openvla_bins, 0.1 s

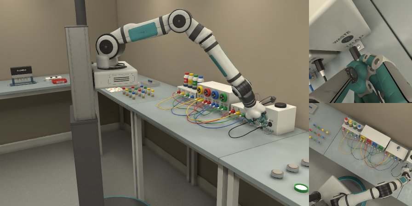R 528 107 1486, 53 70 48, -70 68 -21, 16, tips 0 28 94, 9 -3 147, -1 -7 133, 7 -10 114, -9 -3 148. Base. Camera 578, -3 -96 -27

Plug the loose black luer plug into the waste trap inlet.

129 128 129 129 128 130 29 128 128 128 128 128 128 128 128 128 128 128 128 128 128 128 128 128 128
